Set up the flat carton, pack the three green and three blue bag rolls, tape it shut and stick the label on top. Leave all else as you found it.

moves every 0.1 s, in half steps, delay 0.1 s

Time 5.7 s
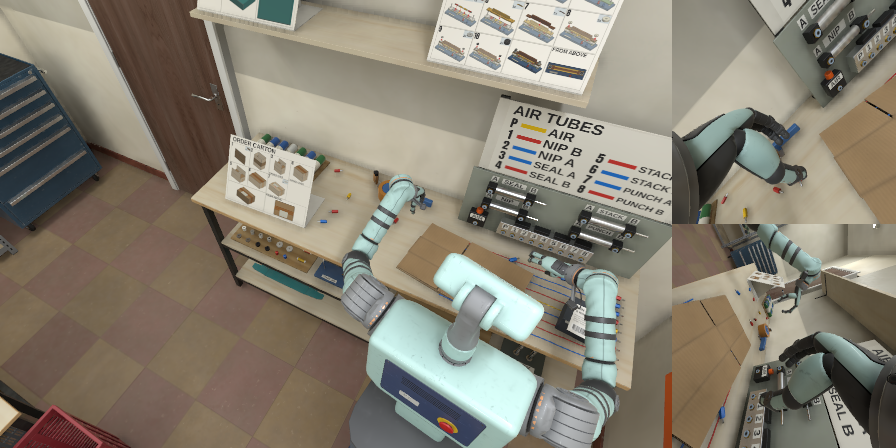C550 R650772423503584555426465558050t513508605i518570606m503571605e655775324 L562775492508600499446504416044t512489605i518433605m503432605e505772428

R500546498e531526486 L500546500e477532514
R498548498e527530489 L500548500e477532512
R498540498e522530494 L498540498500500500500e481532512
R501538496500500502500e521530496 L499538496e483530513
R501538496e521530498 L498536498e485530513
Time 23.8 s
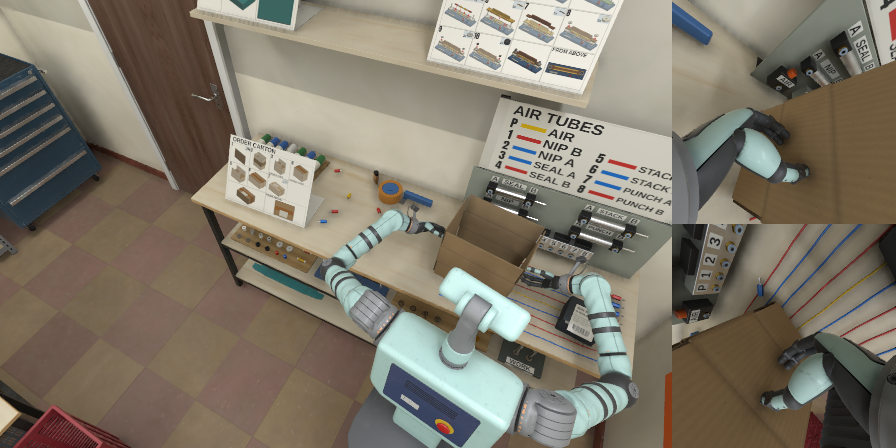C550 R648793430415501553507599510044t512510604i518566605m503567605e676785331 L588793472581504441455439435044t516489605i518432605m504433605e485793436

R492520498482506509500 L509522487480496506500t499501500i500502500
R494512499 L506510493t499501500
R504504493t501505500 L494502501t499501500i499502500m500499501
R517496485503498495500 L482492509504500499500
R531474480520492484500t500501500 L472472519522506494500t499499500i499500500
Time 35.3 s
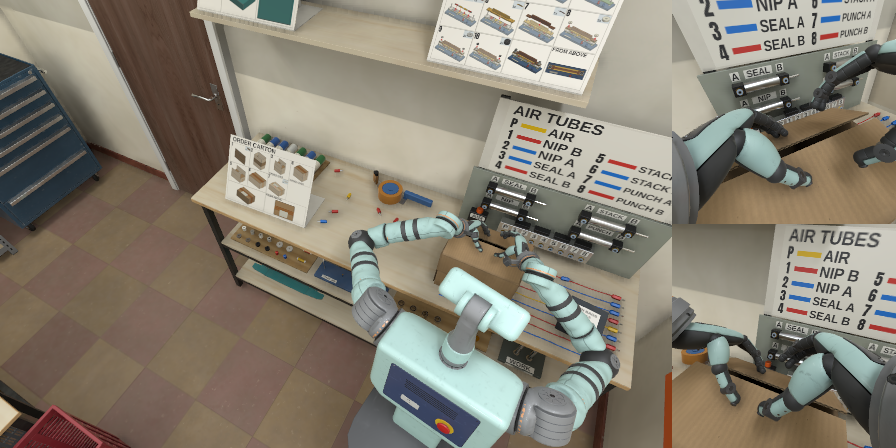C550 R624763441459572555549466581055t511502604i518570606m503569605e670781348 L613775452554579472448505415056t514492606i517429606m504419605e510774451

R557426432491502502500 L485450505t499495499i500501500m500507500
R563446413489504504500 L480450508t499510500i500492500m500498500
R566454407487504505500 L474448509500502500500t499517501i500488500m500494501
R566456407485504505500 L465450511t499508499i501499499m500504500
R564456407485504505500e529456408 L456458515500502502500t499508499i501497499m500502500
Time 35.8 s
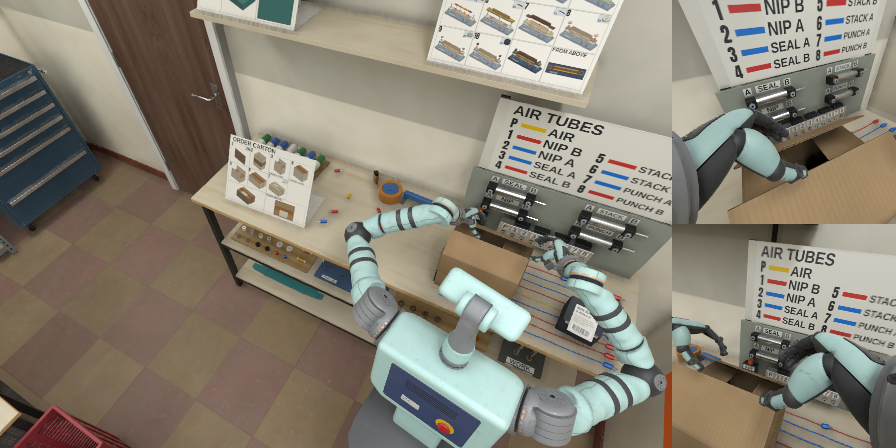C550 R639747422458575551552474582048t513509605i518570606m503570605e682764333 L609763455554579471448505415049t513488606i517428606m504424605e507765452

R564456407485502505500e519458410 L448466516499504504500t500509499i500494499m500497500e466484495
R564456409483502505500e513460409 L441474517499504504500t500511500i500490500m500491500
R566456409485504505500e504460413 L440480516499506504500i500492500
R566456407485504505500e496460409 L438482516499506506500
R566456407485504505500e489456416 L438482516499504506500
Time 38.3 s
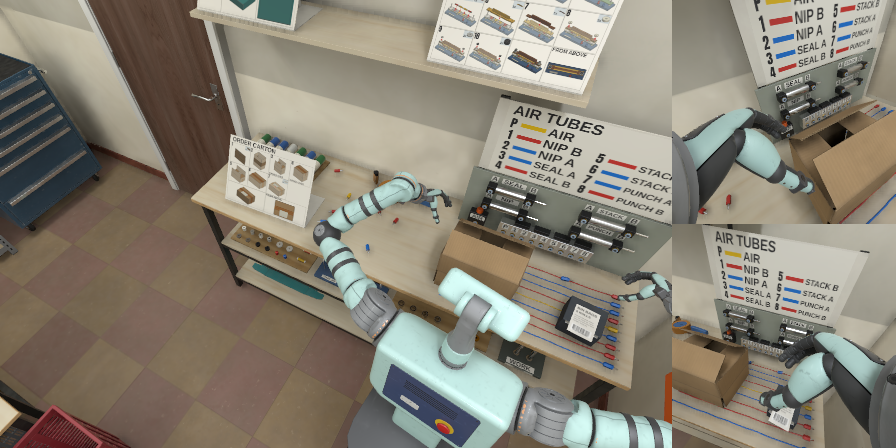C550 R671726377452582533557500582048t513509605i518570606m503570605e683742290 L576751465546582468443500418072t513503605i518418606m504418605e481755446

B506528539
B506534548
B507540555
B508545562
B508549568
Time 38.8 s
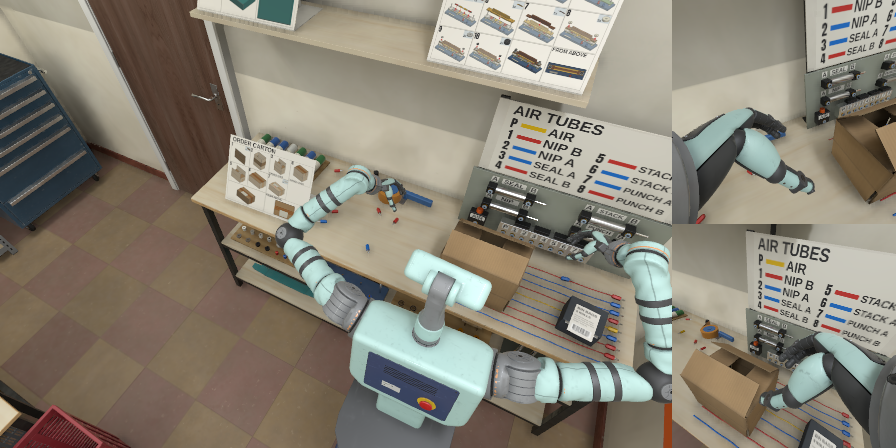C550 R650726407448582525543500590048t513509605i518570606m503570605e675742323 L542751479551582475456500410072t513503605i518418606m504418605e450755445

B509552572
B509555575
R496496497 B509556577
B509556578
B509556577
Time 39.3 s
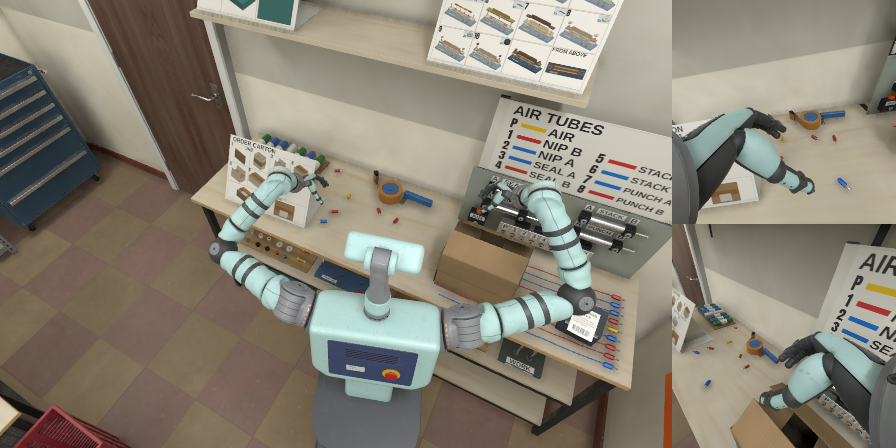C550 R601726451443582509517500599048t513509605i518570606m503570605e649742377 L478751490556582490483499401072t513503605i518418606m504418605e399755431

B508554575
B508551571
B508548566
B508544560
B507539554
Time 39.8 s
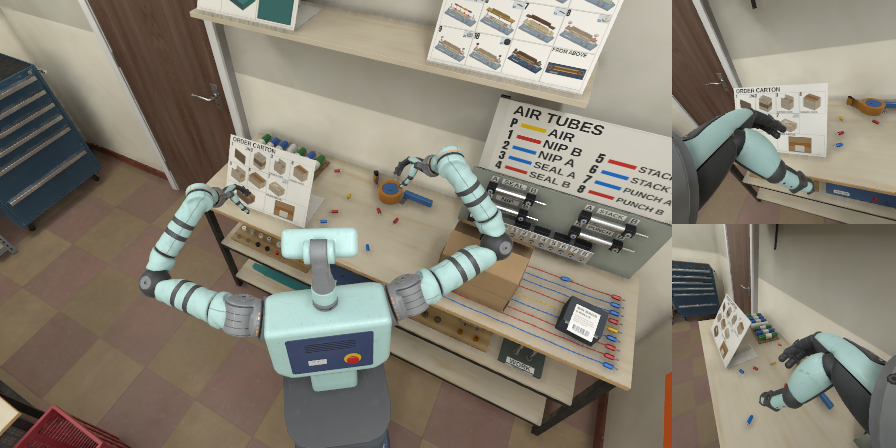C550 R536726481443582492486500599048t513509605i518570606m503570605e609742422 L407751480557582508514500401072t513503605i518418606m504418605e354755404

B506533546
B505526536
B504519527
B502512517
B501505507
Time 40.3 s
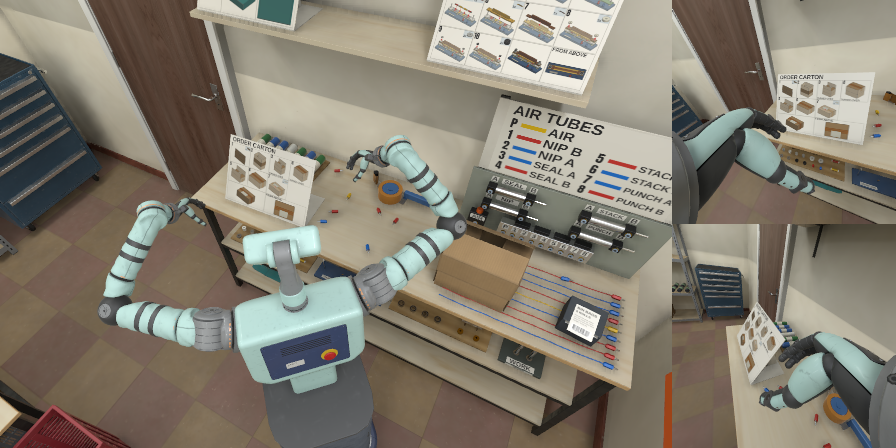C550 R503726487445582484471500596048t513509605i518570606m503570605e580742442 L375751468555582516528500404072t513503605i518418606m504418605e332755382

hold
hold
hold
hold
hold
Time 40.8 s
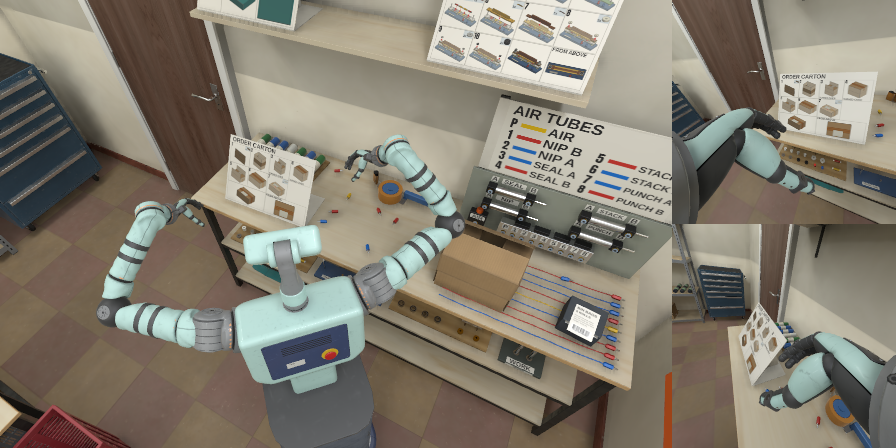C550 R503726488445582483471500596048t513509605i518570606m503570605e578742443 L375751468555582516529500404072t513503605i518418606m504418605e330755381

R513504546502512502500
R532514594503524507500
R541526608503526505500
R545536607504528501500e480536529
R547540600504528499500
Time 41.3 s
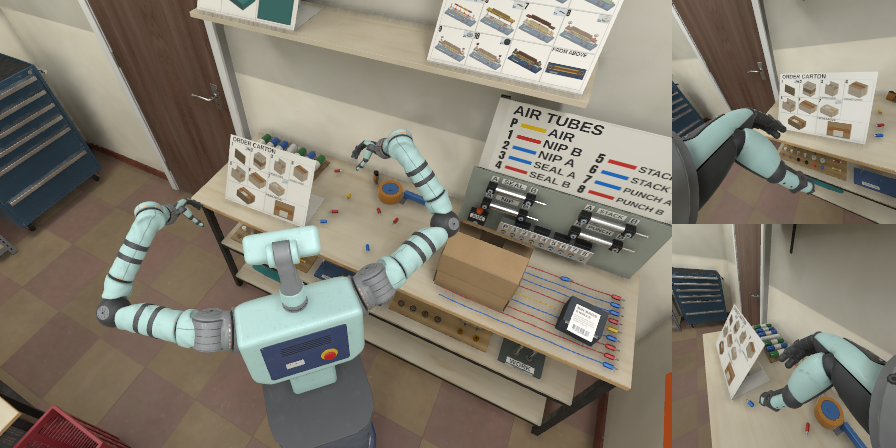C550 R509730508441580493486498599048t513509605i518570606m503570605e576746447 L374751468555582516529500404072t513503605i518418606m504418605e330755381

R548546594503528496500
R551552588504528493500
R554558585504526489500
R559564582503526486500
R562568574501526484500
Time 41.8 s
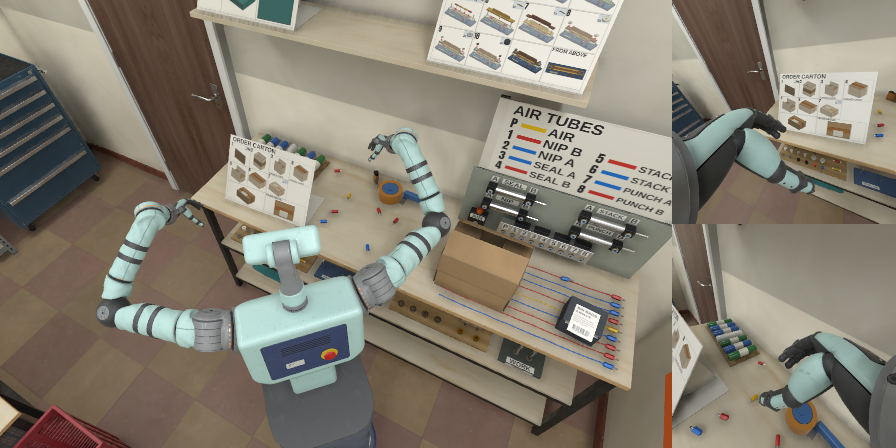C550 R522743532445583507508497600048t513509605i518570606m503570605e571754453 L374751467555582516529500404072t513503605i518418606m504418605e330755380

R566570567502524480500
R568574559502524478500
R569576551501522476500
R575578544500520471500
R578580538498520469500
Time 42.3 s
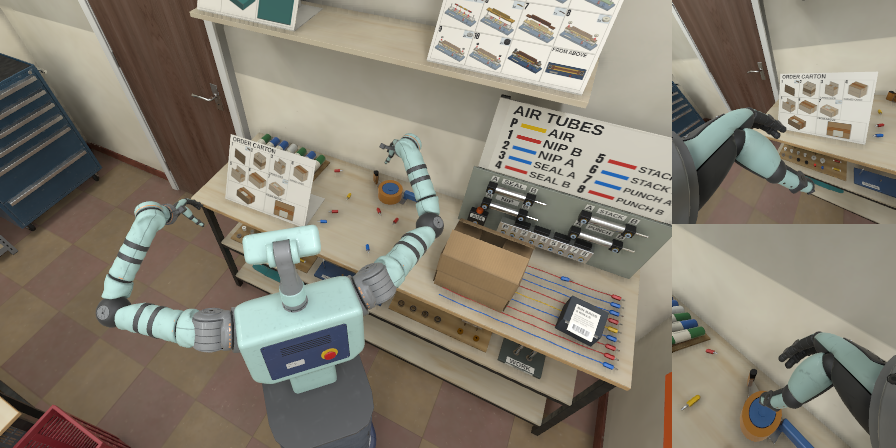C550 R543766552466592518530493595048t513509605i518570606m503570605e567759456 L374751467555582516529500404072t513503605i518418606m504418605e330755380

R579578533499518467500
R581578525497516463500
R584578519496514460500
R587576512492512458500
R583568505493510456500
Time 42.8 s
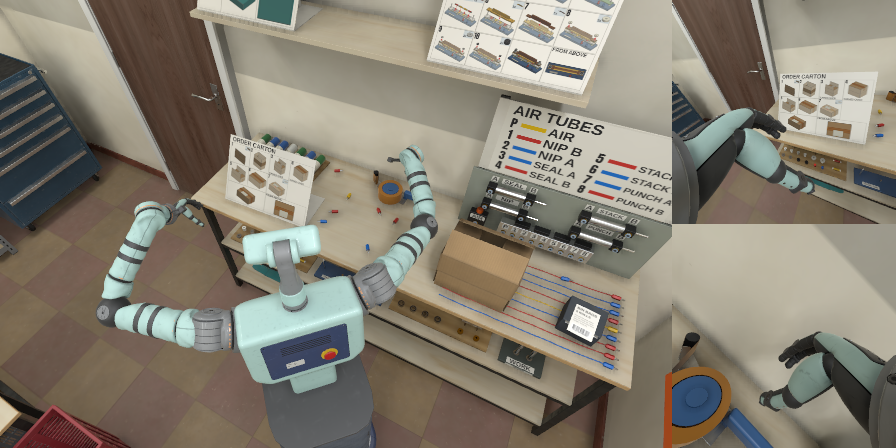C550 R567789560500599516540485590048t513509605i518570606m503570605e563764458 L375751468555582516529500404072t513503605i518418606m504418605e330755380

R551538498496506471500
R517510495
hold
R501496496
R499504494498500500500t500501500i500498500m500498500
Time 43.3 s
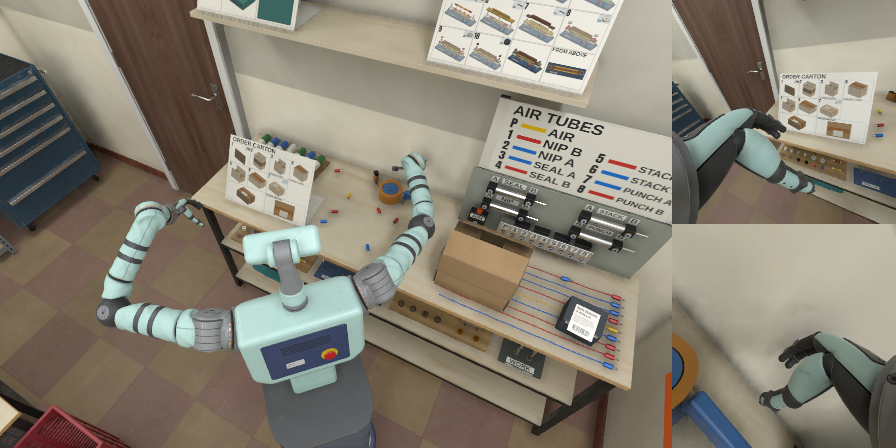C550 R576797560518598513540481590048t513509605i518570606m503570605e561766459 L375751467555582516529500404072t513503605i518418606m504418605e330755380

R496536481491502504500t500503500
R495568464482502507500t501515498i499491499m500494499
R497582456478502508500t500501500i500499500m500499500
R494582458478502508500
R495568474487500505500t499494500i500504500
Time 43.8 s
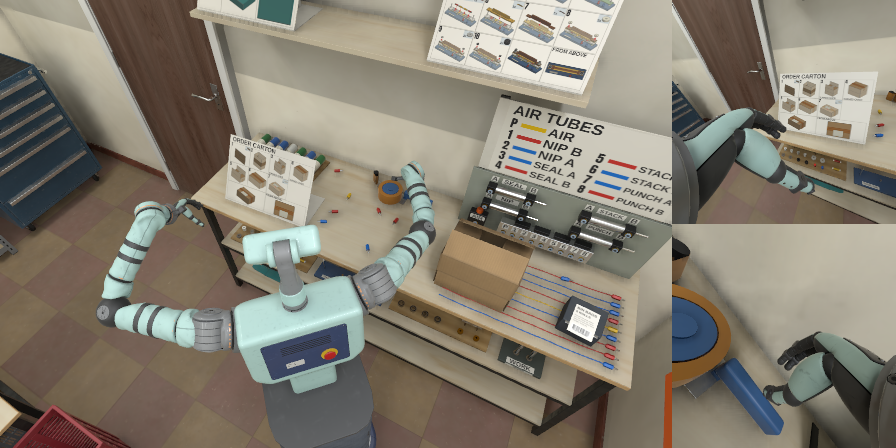C550 R575813553513599499542495591037t513516604i517565606m503566605e563771457 L375751468555582516529500404072t513503605i518418606m504418605e330755380

R498554489
R499544496
R498536498
R500528498
R500518498500500500500
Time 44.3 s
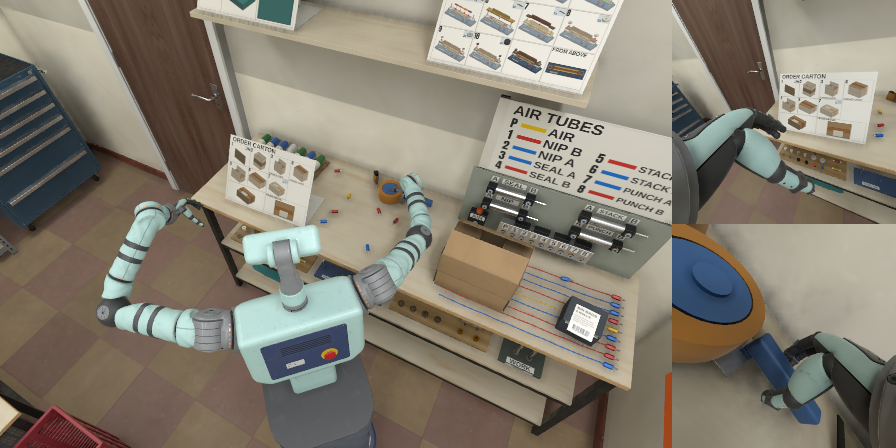C550 R575827551511599495542500591044t513511604i517568605m503567605e560777457 L374751468555582516529500404072t513503605i518418606m504418605e330755380

R499508496
R499500496
hold
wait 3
R498494498
R496492497
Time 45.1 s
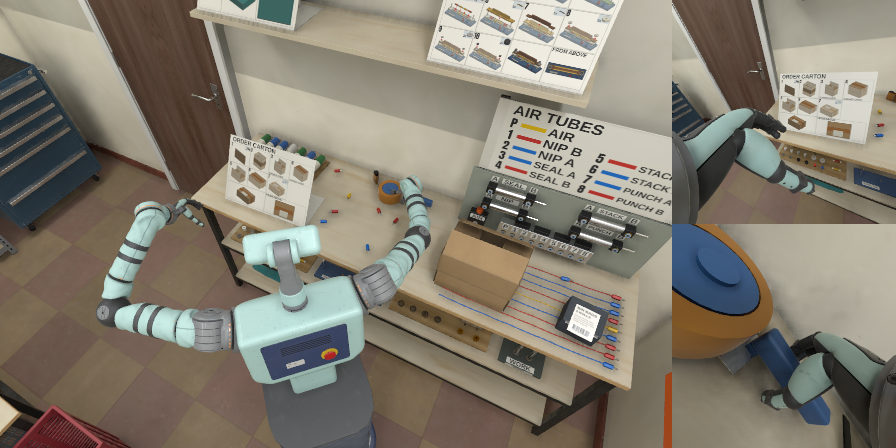C550 R575830551511599495542500591044t513511604i517568605m503567605e559778457 L374751468555582516529500404072t513503605i518418606m504418605e330755380

hold
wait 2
Rt513511500i500488500m500487500
Rt517523499i501485500m500484498
Rt516532492i501479495m501480493
Rt509538481i500479493m501481491
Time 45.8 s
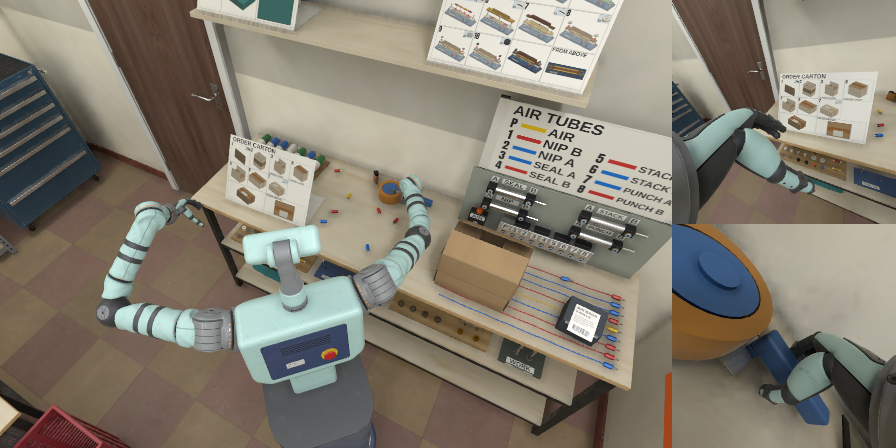C550 R575829551511599495542500591027t522519605i518560606m503558605e559778457 L375751468555582516529500404072t513503605i518418606m504418605e330755380

Rt504537476i499480491m501482489
Rt499535476i498481491m501482489
Rt494529471i497482490m500485487
Rt493524468i496483488m500487485
Rt493522467i497483488m500488484
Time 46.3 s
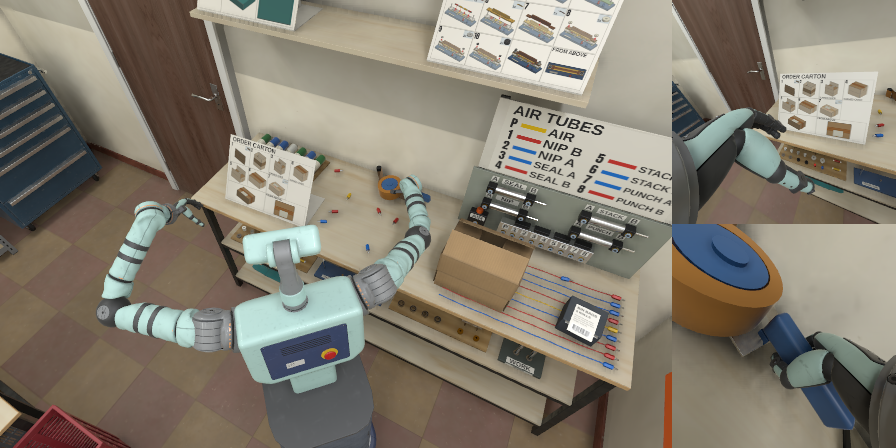C550 R575829551511599495542500591000t531551590i520543600m504534591e559778457 L375751468555582516529500404072t513503605i518418606m504418605e330755380

Ri498484488m500492486
hold
Rt500518471i498485487m500495486
Rt501518473m500494484
Ri499487489m500495484
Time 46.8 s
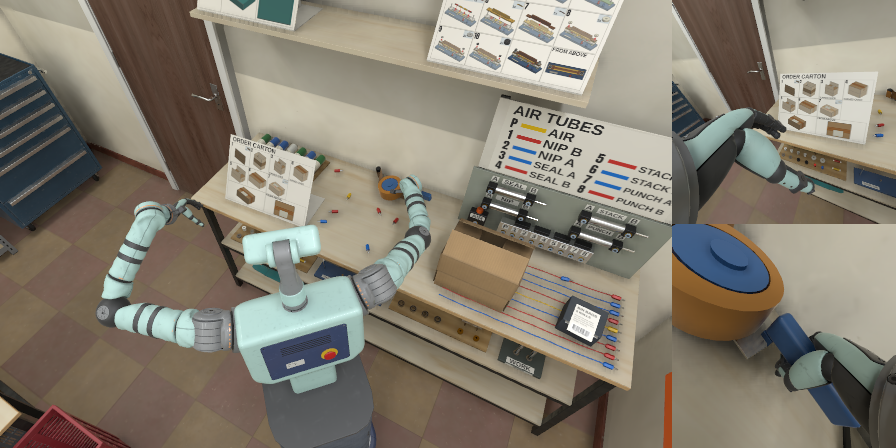C550 R574829551511599495542500591000t525556583i517539594m505526577e559778457 L374751467555582516529500404072t513503605i518418606m504418605e330755380

Rm500496484
R501496496m500496484
Ri498489490m500496484
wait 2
Rt501512492i499488487m500500491
Rt500514489i498488486
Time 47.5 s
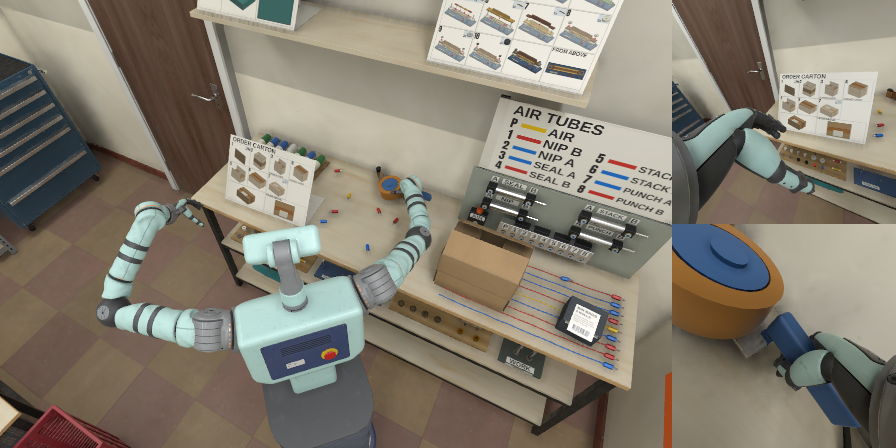C550 R575829551511599496542499591000t528557582i517537589m505526571e560778457 L375751468555582516529500404072t513503605i518418606m504418605e330755380

Ri498488487
Ri498489489
Rt499513487
Ri498489490
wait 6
R497494495
hold
hold
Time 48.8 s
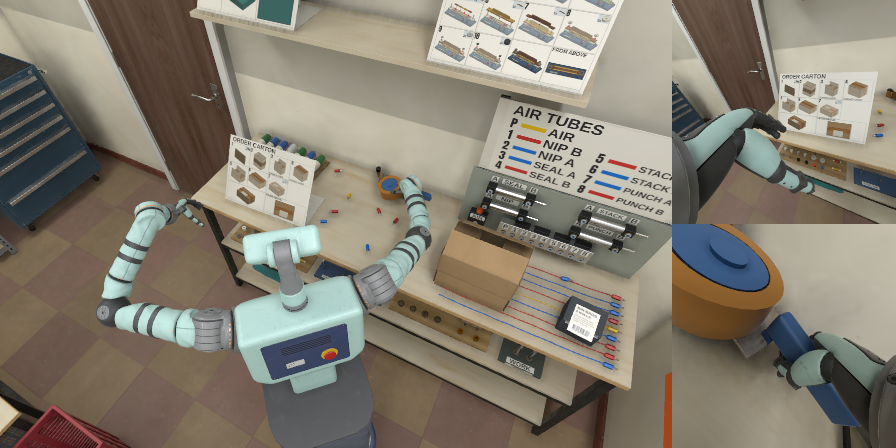C550 R575829551511599496542499591000t529557583i517536588m505527571e560778457 L375751468555582516529500404072t513503605i518418606m504418605e330755380

hold
R498472498 L528494514t500507499i500493499m500493500
R498444498 L557492530502502502500t500508498m500492500
R498412500 L568492535504504503500
R494382499500494500500 L567490532
R477372503500476498500 L565490532502502502500i500499500e528502571
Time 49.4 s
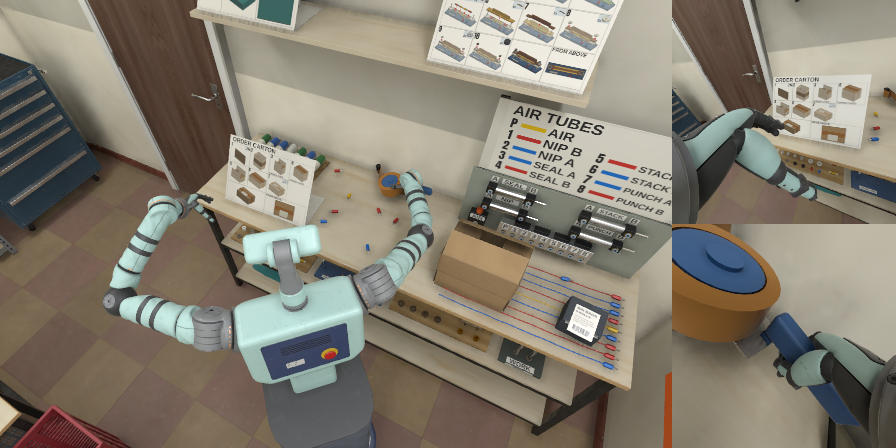C550 R575819551512599495542500591000t529557584i517536588m505527570e562774457 L385750474554583516527501404081t513509604i518412604m503411605e333754390

R458376508501456494500 L565490532504502503500
R445380509504442489500 L565492534504502501500
R439382510507434485500e501458506 L565490534504502501500
R442384506510430482500 L565490532504502501500
R444386503514432480500 L565492532504502503500
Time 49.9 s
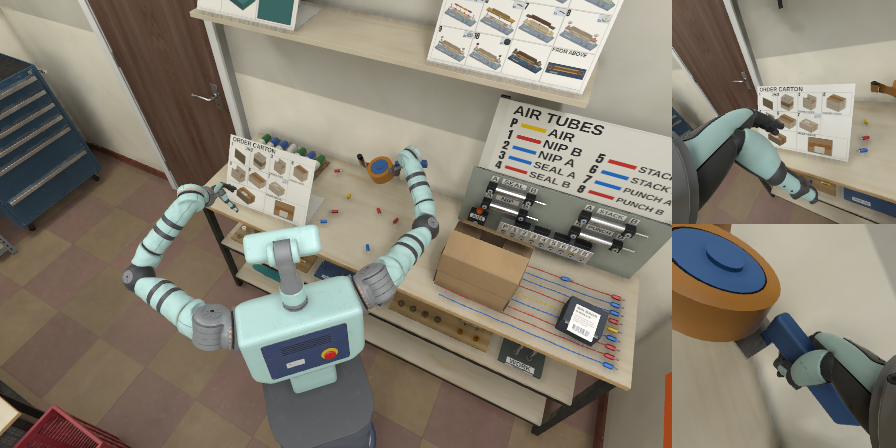C550 R565790554522598502506496600000t529557584i517536588m505527570e564763458 L402749483553584516525502403081t513511603i518411604m503410605e342752408

R445386499517434477500 L565492534
R448388493520434473500 L565490534502502500500
R451392490524436472500 L563490531504504501500
R454392486526440471500 L565492532e557500549
R455394481529442467500 L565492534504502501500e562500547
